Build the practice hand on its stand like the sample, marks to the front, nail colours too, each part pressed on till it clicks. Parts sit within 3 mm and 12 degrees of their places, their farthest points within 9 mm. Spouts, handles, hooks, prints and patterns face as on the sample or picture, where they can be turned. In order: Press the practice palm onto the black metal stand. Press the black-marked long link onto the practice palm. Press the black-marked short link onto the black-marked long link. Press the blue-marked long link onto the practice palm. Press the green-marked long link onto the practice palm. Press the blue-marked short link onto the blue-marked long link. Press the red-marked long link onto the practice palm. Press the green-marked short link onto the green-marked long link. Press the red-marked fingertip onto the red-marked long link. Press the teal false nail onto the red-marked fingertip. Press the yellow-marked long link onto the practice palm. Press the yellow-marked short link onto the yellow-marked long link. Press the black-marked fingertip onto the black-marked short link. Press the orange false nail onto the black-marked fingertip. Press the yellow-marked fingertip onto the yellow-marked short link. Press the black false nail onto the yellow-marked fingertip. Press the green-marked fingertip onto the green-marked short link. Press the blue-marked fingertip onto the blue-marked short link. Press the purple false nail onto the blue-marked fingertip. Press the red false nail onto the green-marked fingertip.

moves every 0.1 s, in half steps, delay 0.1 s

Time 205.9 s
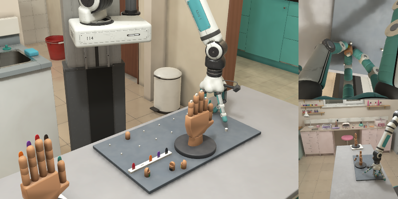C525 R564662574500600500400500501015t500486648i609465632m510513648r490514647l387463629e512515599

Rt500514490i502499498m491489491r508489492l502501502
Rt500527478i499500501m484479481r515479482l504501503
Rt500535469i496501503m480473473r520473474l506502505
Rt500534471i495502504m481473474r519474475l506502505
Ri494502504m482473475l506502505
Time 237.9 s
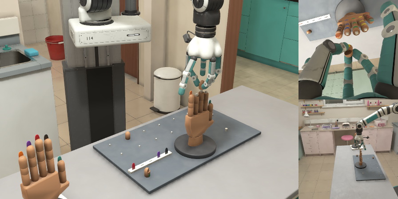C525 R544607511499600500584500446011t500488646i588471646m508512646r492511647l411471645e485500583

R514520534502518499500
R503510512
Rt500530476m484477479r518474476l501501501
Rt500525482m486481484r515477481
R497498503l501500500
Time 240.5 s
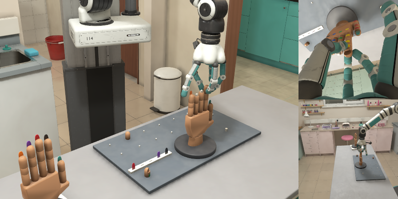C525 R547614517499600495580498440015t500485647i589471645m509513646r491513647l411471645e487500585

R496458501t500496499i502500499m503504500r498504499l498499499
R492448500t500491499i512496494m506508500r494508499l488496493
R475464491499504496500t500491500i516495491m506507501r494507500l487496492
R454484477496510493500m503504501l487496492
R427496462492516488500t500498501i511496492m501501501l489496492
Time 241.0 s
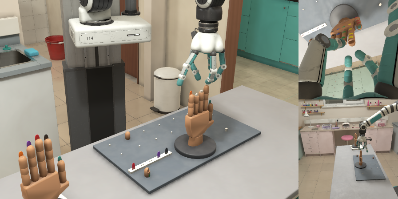C525 R542605514502600493578495437033t500476646i603467638m514520646r486520646l399467638e482495587

R405500452491520484500i509497492l491497494
R396514448489520482500i507498494l493498494
R401532449489520482500i504499496l494498495
R423554461490516488500
R449572475494510493500i501499499
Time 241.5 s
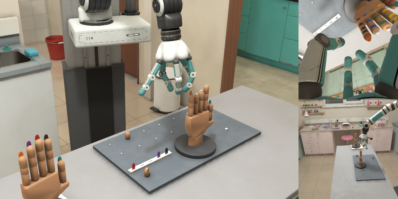C525 R518612501514597483564478426034t500475647i612464630m514520647r485520646l389464631e470492584

R476584488497504497500
R491586496498502499500
R497584503
R497582503
R497576503
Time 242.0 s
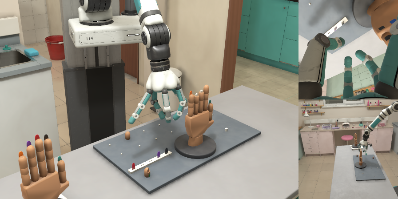C525 R515636499515597481562476425034t500475647i612463629m514520647r485520646l388463630e473501574

R498566501
R498544501
R499522502
R497506503
hold
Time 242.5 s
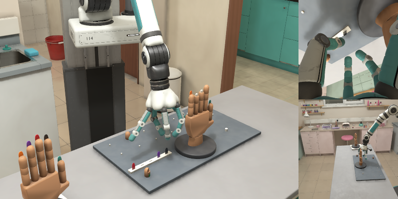C525 R515647499515597481562476425034t500475647i612463629m514520647r485520646l388463630e476508569

hold
hold
R498506501t500504500m498497500r502498500
R499516502t500505500m497496500r503497500
R499526502t500505500m497496500
R498534501t500505500m497496500r503496500
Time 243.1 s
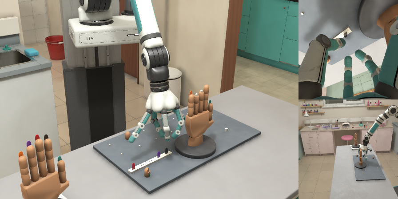C525 R515650499515597481562476425027t500479647i612463629m512517647r487518646l388463630e476510568

R496540501t500505500m497496500r502496500
R498538501t500505500m497496500r502496500
R499530502t500505500m497495500r503496500
R497518503t500505500m497495500r503496500
R498508501t500505500m497495500r503496500
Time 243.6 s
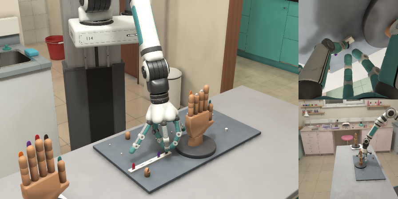C525 R515660500515597481562476425014t500486647i612463629m509512647r490513647l388463630e478516564

R498504501t500506500m496495500r503496500
Rt500506500m496495500r503496500
Rt500506500m495494502r503496500
Rt500501499m497496501r504495499
Rm498498497r506494501
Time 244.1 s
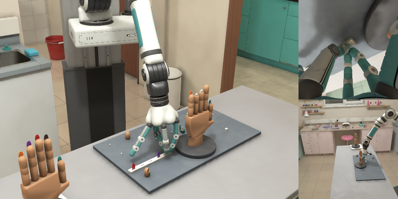C525 R515661499515597481562476425002t500493648i612463629m506508650r492509648l388463630e478517564

R498496501t500510495i500501500m493491494r508491498
R498490501t500525484i497501503m484480484r513484485l502501502
R496480501t500535471i494502505m477471473r520475470l505502504
R497476503t500537466i494502505m475467467r522472465l508503506
R499482502t500533470i494502505m477468469r521473470l508503506
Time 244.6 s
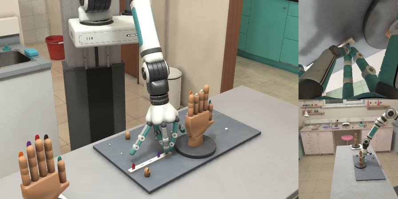C525 R515658499515597481562476425000t500497646i609464633m505507650r494507648l392465634e478514565

Rt500527478i494502505m480471474r518476476l505502504
R498498501t500524481i494502505m481473477r517478479l502500501
Ri494502504
R496496501i495502503
R496488501
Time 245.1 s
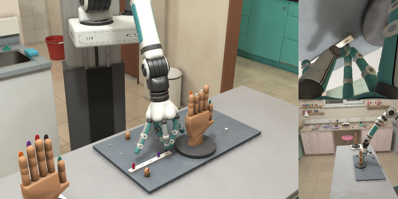C525 R515657500515597481562476425000t500497646i600467640m505507650r493508648l404468642e478514566

R498476501i495502503m481473476r517479480
R498446501t500524482i494502503m480472476l496499497
R498416501
R498396501i496501502m480472475
R499388502i496501502
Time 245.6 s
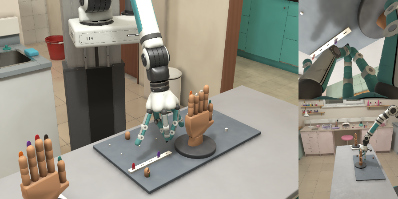C525 R515643499515597481561475425000t500497646i592470644m505507650r493508648l405469643e474503573

R499384502t499528478m478470471r519477477
R504384505t499530474m476467467r521475474
R524386518t499533470m475465463r522472470
R549394534t499533470m475465462
R575416552t499532470
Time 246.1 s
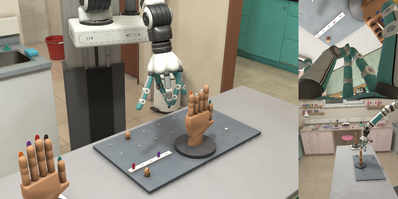C525 R519612502515597481561475425000t500497646i589471645m504507650r493508648l405469643e469489588

R593444563502502499500t499532471r522473471
R594472563t499530473m476466464r521474473
R583490558t499531473
R555502541t499530474i499500500m475466464
R527506522t499525480i498501501m478469470r519478479l496499497
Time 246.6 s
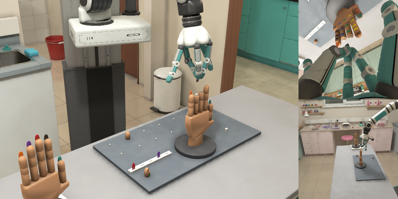C525 R543602518515597481561476424000t500497645i589471645m504507650r493508648l405469643e476488595

R508504508t499523483m479471473r517481481
Rt499523483
Rt499523482i501500500m479471472l495498497
Rt499523482r517481482
R496498501499500498500t498523482
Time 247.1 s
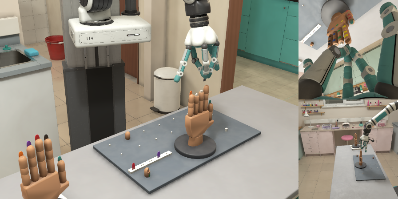C525 R545603519515597481561476424000t500497646i588471646m504507650r493508648l405469643e477488595

R494502502499496488500t498523483m478470472l497499498
R494504502498492480500t498523483i500500499
R494504500498492480500t498523483m478470471
R494506500500494485500t498523483
R496512501500498492500t498523483r517482483
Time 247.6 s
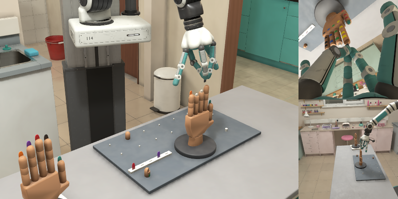C525 R545604519528594482561468428000t500497646i588471645m504507650r493508648l401468641e474487595

R498514501t498523483
R499512498500500500500t498523483m478470470
R501506498t498523483
R499504498t498523483
R496504501t498523483m477470470
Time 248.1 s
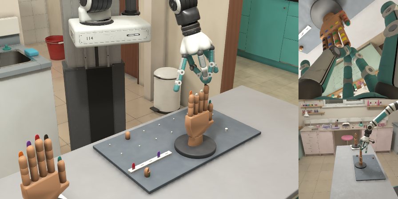C525 R546607518530594482561466428000t500497646i589471645m504507650r493508648l401468640e475488594

R496506501t498523483
R496506501t498523483m477469469
Rt497523483r517483484
Rt497523483
Rt497523483
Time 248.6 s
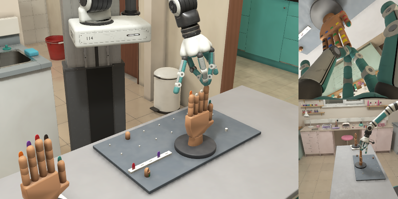C525 R545609518530594482560466428000t500497646i589471645m504507650r493508648l401468640e475488593

Rt497523483
Rt498517488m482475478r513487489
Rt499506497m493491494r505495497
Rt500499500m500500499r500501500
Rm501501498
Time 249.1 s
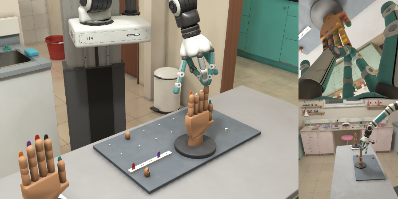C525 R545609518530594482560466428001t500495647i589471645m505508650r492509649l401468640e475488593

Rt500499499r500500499
R499498502m500500498r500500499
Rt500496499i503499499m501501498r499502499l498499499
Rt500492500i510497495m503504498r498504499l494498496
Rt500490500i513496493m503504497
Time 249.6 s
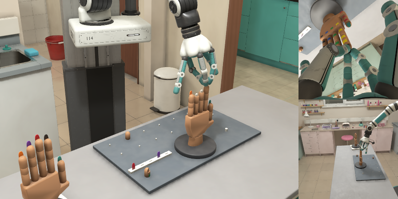C525 R546609519530594482561466428007t500491645i592470644m507510647r491511647l400467640e475488593

Rt500494501i513496492m502502499r500502499l490497492
Rt500498501i512496491r501500500l491497492
R498496501503500503500i510496492
R500492500506500507500i508497494r501499500l496499496
R501488498508502514500i505498496m500499500
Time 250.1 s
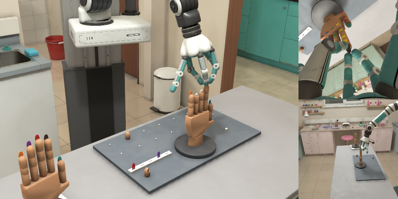C525 R546608519528595484561470427014t500485647i610464631m509512646r491512647l391464633e476489593

R503486497513504523500i503499498l497499498
R505484496516504529500
R503484497518504528500l496499496
R501488498515504523500l497499497
R499492498511502518500
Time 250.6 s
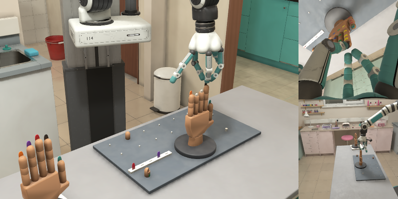C525 R546605518504600497563495422013t500485647i611464631m509512646r491512647l388463629e483496588

R498494501507500510500
hold
hold
R497498503
Rt500502500m499499500r502498500
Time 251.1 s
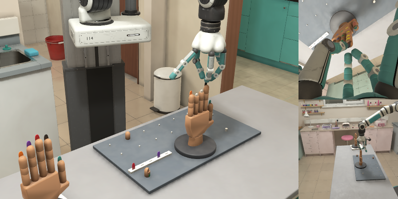C525 R546605518500600500563500422013t500485647i611464631m509512646r491512647l387463629e485498586

Rt500505500m497497500r503496500
Rt500505500r503496500
Rt500505500m497496500r504495499
Rt500505500m497496500r505494501
R499500502t500505500m496496500
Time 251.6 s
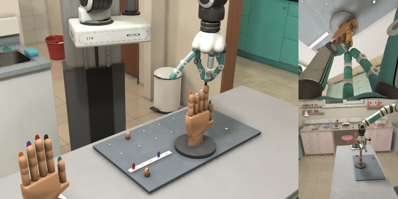C525 R546605518500600500563500422003t500492647i611464631m507508647r494507648l387463629e485498586

Rm495495502r504495501
R496504501t500504498m495496498r506494498l501500501
R496508501t500511493i499500501m492491492r510488493l504502504
R496514501t500511493i495502505m492491490l506502505
R499518502t500505498i492503507m494496495r508494496l506502505
